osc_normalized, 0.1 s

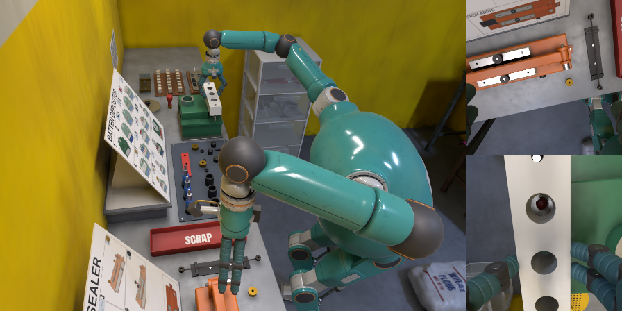R 545 -425 153, -1 -1 -100, 96 28 -1, 44, tips 0 -31 145, 12 30 147, -12 30 147. L 394 464 301, 0 0 -100, 0 -100 0, 126, tips 0 75 145, 12 -74 147, -12 -74 147. Base. Camera 397 858 862, 2 -78 -63, -99 -8 7

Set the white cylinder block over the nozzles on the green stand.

[-0.004, -0.002, -0.014, 0.000, 0.000, 0.000, 0.54, 0.000, 0.000, 0.000, 0.000, 0.000, 0.000, 0.000, 0.000, 0.000, 0.000, 0.000, 0.000, 0.000, 0.000, 0.000, -1.00, 0.000, 0.000, 0.000, 0.000, 0.000, 0.000, 0.000, 0.000, 0.000, 0.000, 0.000, 0.000]
